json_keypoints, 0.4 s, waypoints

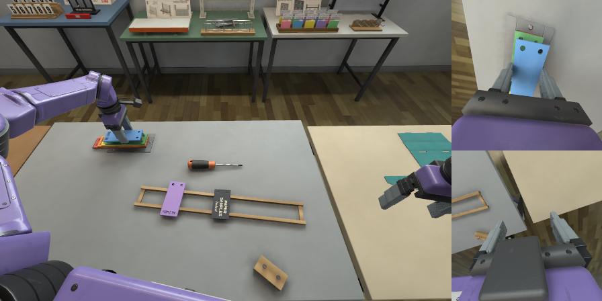R 380 -359 1019, 0 0 -100, 0 -100 0, 94. L 567 492 885, -1 0 -100, -97 -24 1, 54. Base. Camera 124 15 1450, 61 12 -79, 19 -98 0
{"right": {"points": [379.7, -359.5, 1139.4, 379.8, -302.5, 1019.5, 379.9, -416.5, 1019.4]}, "left": {"points": [568.2, 492.5, 1004.9, 531.6, 483.6, 885.1, 603.3, 501.3, 884.7]}, "base": [0.0, 0.0, 0.000]}

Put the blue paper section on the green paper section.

{"right": {"points": [379.6, -360.0, 1139.3, 379.5, -302.9, 1019.3, 379.7, -416.9, 1019.3]}, "left": {"points": [573.3, 506.1, 1001.7, 541.7, 499.7, 881.8, 604.2, 513.7, 881.7]}, "base": [0.1, 0.0, -0.001]}
